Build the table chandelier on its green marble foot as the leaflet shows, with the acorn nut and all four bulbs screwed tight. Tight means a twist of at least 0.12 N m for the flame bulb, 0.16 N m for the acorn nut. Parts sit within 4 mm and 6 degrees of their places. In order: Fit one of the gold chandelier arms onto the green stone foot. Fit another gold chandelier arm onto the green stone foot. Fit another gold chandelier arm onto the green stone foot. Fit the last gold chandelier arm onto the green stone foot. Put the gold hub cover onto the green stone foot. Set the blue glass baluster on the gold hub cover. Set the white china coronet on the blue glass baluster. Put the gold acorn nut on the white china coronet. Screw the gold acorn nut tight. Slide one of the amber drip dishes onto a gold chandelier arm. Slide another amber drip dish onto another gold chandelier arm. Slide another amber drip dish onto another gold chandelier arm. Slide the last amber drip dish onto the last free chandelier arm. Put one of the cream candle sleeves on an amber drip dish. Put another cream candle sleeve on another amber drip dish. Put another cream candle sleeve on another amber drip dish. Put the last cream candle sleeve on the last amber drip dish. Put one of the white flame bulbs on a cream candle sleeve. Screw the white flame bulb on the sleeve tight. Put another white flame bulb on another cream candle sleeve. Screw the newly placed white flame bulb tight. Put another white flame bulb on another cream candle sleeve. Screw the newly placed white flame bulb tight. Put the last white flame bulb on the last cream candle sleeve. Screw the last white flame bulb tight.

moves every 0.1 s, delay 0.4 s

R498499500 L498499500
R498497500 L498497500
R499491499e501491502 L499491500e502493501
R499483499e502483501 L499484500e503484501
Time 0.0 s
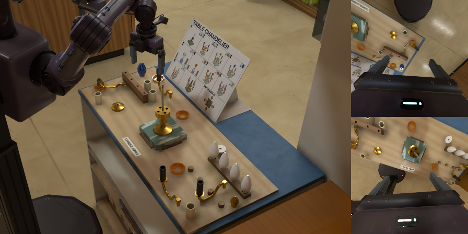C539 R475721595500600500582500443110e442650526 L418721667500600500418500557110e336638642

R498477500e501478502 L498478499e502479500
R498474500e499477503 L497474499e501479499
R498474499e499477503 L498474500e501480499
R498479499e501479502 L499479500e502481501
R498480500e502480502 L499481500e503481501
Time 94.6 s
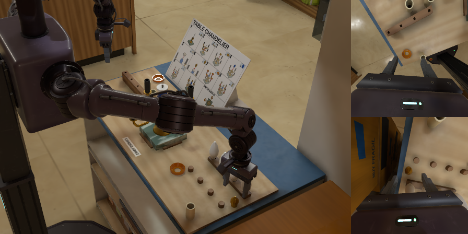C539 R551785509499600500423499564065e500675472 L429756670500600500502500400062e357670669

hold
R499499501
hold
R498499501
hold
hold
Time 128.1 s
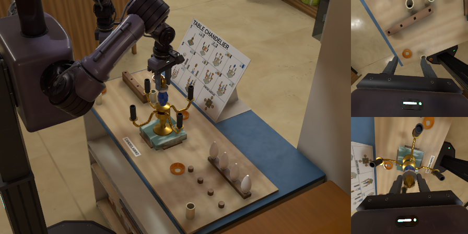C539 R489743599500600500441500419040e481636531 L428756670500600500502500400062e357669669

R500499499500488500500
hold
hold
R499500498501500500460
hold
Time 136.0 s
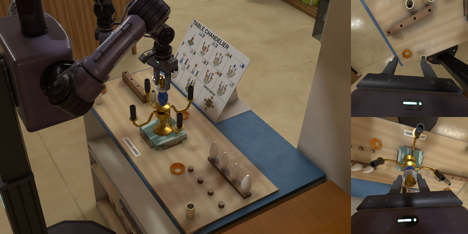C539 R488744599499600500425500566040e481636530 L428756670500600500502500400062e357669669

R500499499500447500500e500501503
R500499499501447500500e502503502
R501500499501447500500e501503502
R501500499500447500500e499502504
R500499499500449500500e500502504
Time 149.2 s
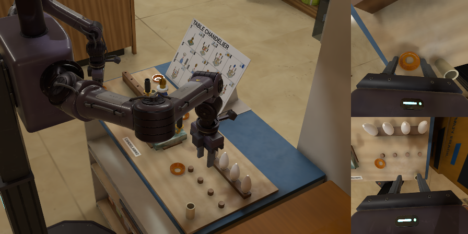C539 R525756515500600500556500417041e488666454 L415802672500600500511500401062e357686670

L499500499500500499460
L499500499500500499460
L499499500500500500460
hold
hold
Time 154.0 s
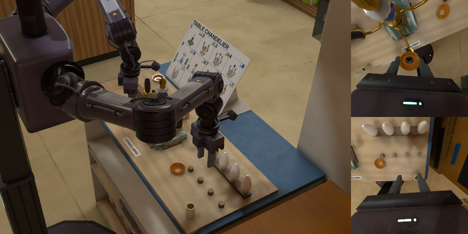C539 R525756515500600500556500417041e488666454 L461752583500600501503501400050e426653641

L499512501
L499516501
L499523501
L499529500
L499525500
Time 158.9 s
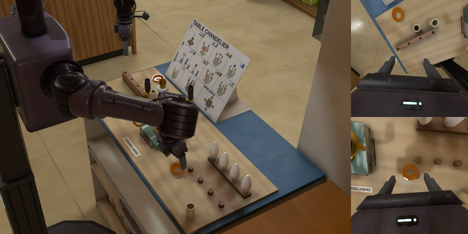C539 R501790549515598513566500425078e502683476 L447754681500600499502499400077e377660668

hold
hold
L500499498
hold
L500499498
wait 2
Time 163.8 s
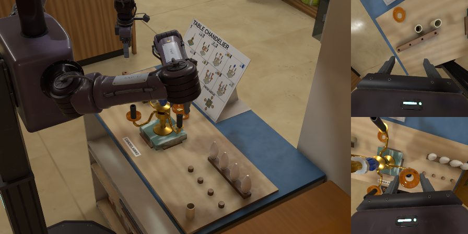C539 R504748572513598515578499437055e502664489 L447756682500600500502500400077e378662669

hold
hold
R499502498
R498505497
R499507497
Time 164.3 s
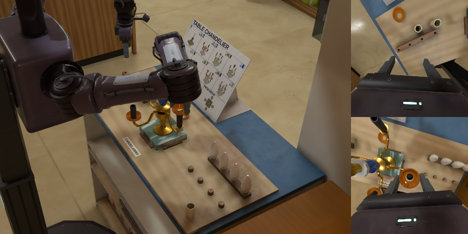C539 R505750574513598516578500437055e503665491 L447756681500600500502500400077e378662669

R500508498
R500514498
R499520499
R499524499e502508507
R499525499
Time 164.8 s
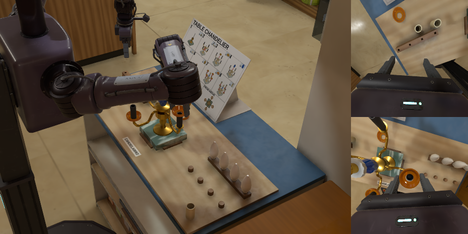C539 R504753573513598516578500437055e503666491 L447756681500600500502500400077e378662669

R500518499
R500511498500500500500
R499505498
R499501499
hold
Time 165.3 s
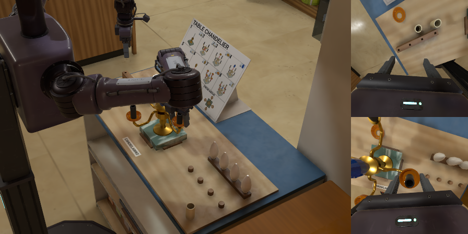C539 R504765573513598516578499437055e504671494 L447756682500600500502500400077e378663669

hold
R499501499500500500523
hold
hold
hold
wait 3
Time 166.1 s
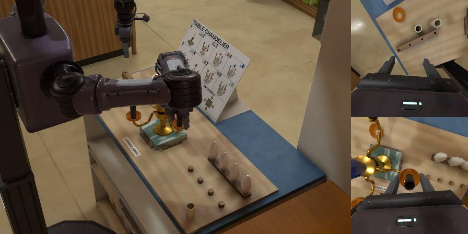C539 R505767573514598516578499437055e505672494 L447756681500600500502500400077e378663669

hold
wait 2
R498487497 L507506502
R497474493 L516515507500500498500
R500465483499500501500 L525524511500500496500e525518501
R503463472 L533531515501500494500e528528501
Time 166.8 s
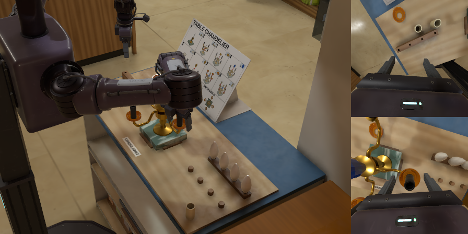C539 R504768573514598516578499437078e505673494 L447756681500600500502500400077e378663669

R509466458498500502500e487480462 L538537517501500491500e527531498
R514473445496500503500e482482457 L539539517500500489500
R517479439495500505500e479486457 L536539515501501490500
R519486437494500506500e480496462 L532537513501501492500
R521494437494500505500e483507467 L523529509501500495500
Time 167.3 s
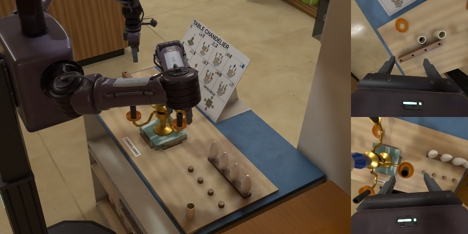C539 R505753567513598515578499437078e502667485 L458767687505600500503500400077e387670669

R521502437494500505500 L513520506
R519514442495500504500 L505509502
R516524452496500503500 L500502500500500499500
R509526469
R504523485498500500500
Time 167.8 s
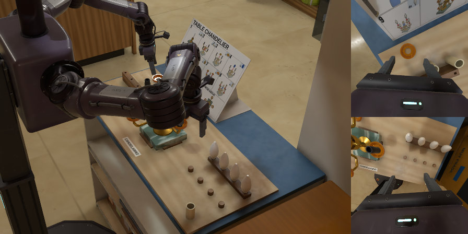C539 R515744535505600506578500437078e491663460 L476788696519598500502500400077e402684666

R501513495
R499504499
hold
hold
hold
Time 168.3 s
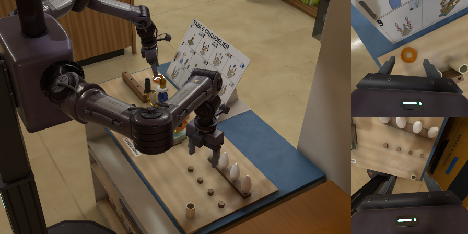C539 R523755514500600501578501437078e487671451 L478790696520598500502500400077e404686665

hold
hold
L498499500
hold
hold
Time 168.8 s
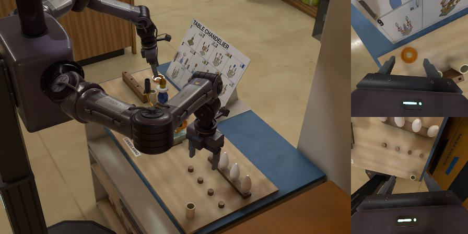C539 R523756513500600500578500437078e487671451 L478790696520598500502500400077e404686665

hold
L500508500
L501517501500500499500
L502519500
L502516500
L502513499
L501511500
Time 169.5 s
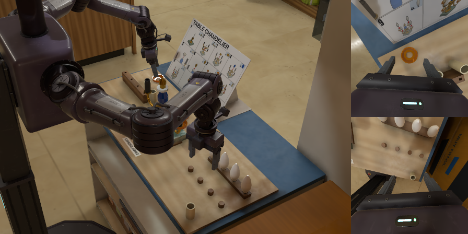C539 R523756513500600500578500437078e487671451 L478790697521598500502500400077e404687664

L500506499
hold
hold
hold
L499499500500500500460
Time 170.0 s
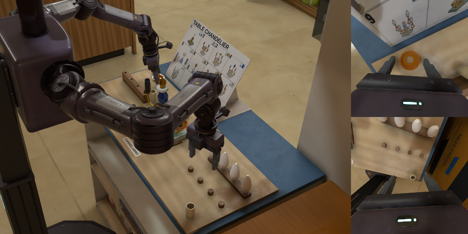C539 R523756513500600500578500437078e487671451 L480800697521598500502500400077e409694661

L499499500500500500460
L498499499500500500460
hold
hold
L499499499500500500460
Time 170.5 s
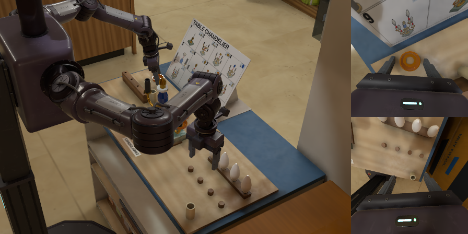C539 R523756513500600500578500437078e487671451 L480801697521598500502500400077e409694661

L499499499500500500490
L498499499500500500490
L498499499500500500490
hold
hold
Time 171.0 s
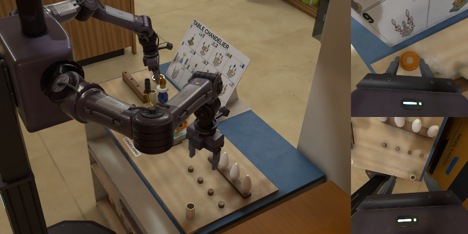C539 R523756513500600500578500437078e487671451 L480801697521598500502500400053e409694661

hold
hold
hold
L499499500500500500510
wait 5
L498499499500496499500
L498499500500490500500
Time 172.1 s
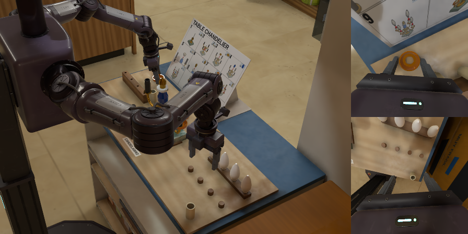C539 R523756513500600500578500437078e487671451 L480801697521598500502500400063e409694661

L498500500500488500500
L498500499500488500500
L498499499500492500500
L499499500501497500500
hold
hold
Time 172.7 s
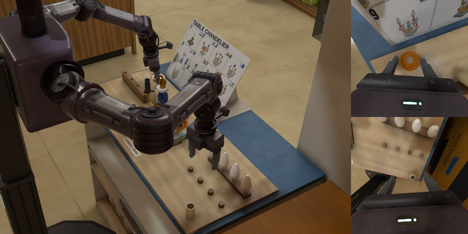C539 R523756513500600500578500437078e487671451 L480801697521598503514500401063e408694661

hold
L498499499500500500460
L498499499500500500460
L499498500500500500460
hold
L498499499500500499490
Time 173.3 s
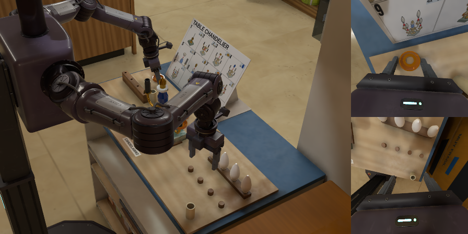C539 R523756513500600500578500437078e487671451 L480801697520598505521501402063e408695662

L498499499500500499490
L498499500500500500490
hold
hold
L499499499
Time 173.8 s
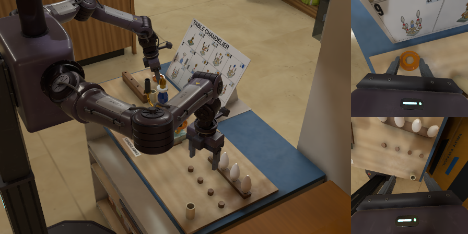C539 R523756513500600500578500437078e487671451 L480801697521598505521500402051e407695662

hold
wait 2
L498488499
L498476497
L497463490
L496455481
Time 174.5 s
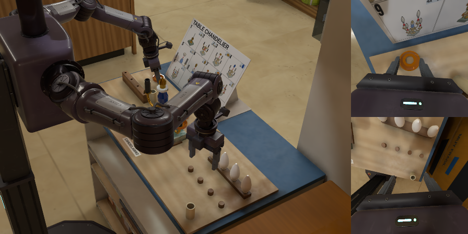C539 R523756513500600500578500437078e487671451 L480801697520598505521500402051e408695662

L495452472
L494454464
L494458459
L494461456
L494465453499501501500e495484500
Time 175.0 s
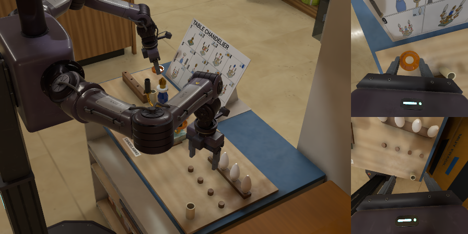C539 R523756513500600500578500437078e487671451 L479784691521598505521501402051e400685666

L494467451e497484499
L493470450e501487498
L492472448499500500500e504488497
L492475446e509487495
L493479446e515488493
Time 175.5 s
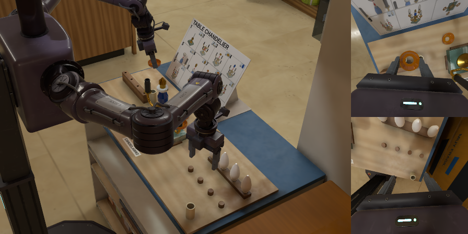C539 R523756513500600500578500437078e487671451 L477762667521598505520500402051e391674669

L493486448e519484490
L493493454e519486490
L495503468e516496493
L497509483499501500500
L497508494
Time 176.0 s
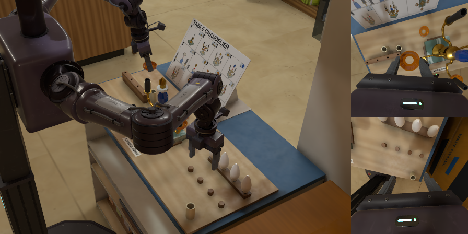C539 R523756513500600500578500437078e487671451 L474748638521598504520500402051e393667667

hold
hold
hold
L499502500
L499506500501500500500
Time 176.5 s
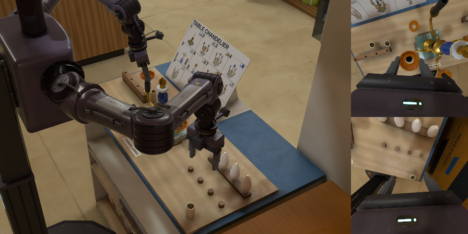C539 R523756513500600500578500437078e487671452 L472750626521598504520499402051e399664664

L499507500
L498508500
L498514501
L498520501
L499524500
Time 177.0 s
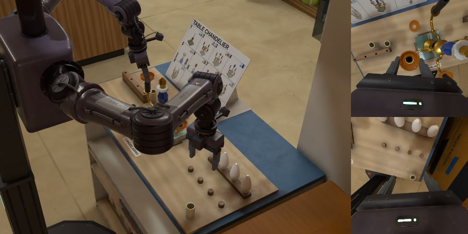C539 R523756513500600500578500437078e487671451 L472752626521598504519500402051e400664664

L499525500
L499519501
L499511501
L499504500
L499501500
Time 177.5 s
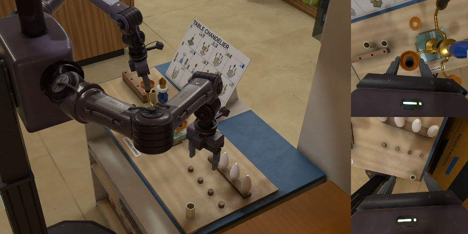C539 R523756513500600500578500437078e487671451 L472762626520598504519500402051e402669664

hold
hold
L499500500500500500527
hold
hold
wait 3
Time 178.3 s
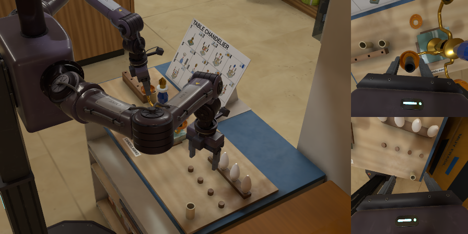C539 R523756513500600500578500437078e487671451 L472767626520598504519500402051e403672664

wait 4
L498500501
hold
hold
hold
L498489501500498500500
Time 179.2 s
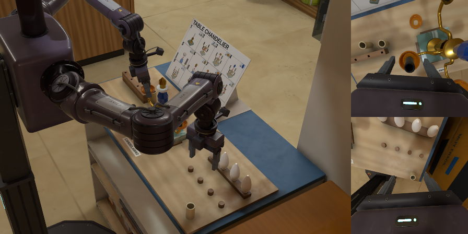C539 R523756513500600500578500437078e487671451 L472767626520598504519500402078e403672664

L499478502500496501500e500487498
L512470505499491502500
L528469509498484504500
L541480512496475508500e540481471
L548493512495466510500e552479457
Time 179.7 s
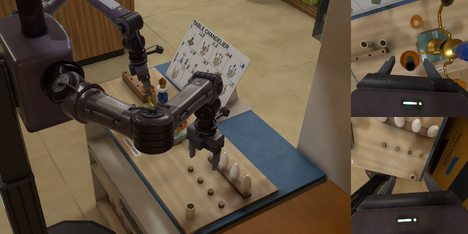C539 R523756513500600500578500437078e487671451 L472764626520598505522500402078e402671665

L544506509494461509500e549496458
L536518505492460508500e543517463
L528532504490459507500e537534468
L523544501489458505500
L517552498489462503500
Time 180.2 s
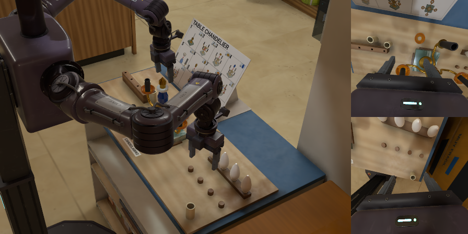C539 R523756513500600500578500437078e487671452 L492754632505600504563500422078e418661653

L511555496491470501500
L505548496495480500500
L500534497498489500500
L498519498499495499500
L498508499
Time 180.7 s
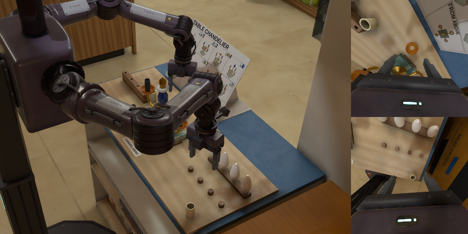C539 R523756513500600500578500437078e487671451 L506774632497599485598500481078e436680637

hold
L497500501500500500500
hold
hold
L496507497
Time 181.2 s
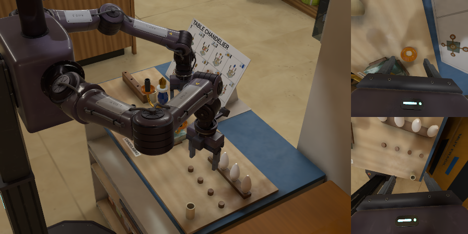C539 R523756513500600500578500437078e487671451 L508790631501598479600500502078e438693633

L495516495
L495519495
L497516496
L497513496
L497510497
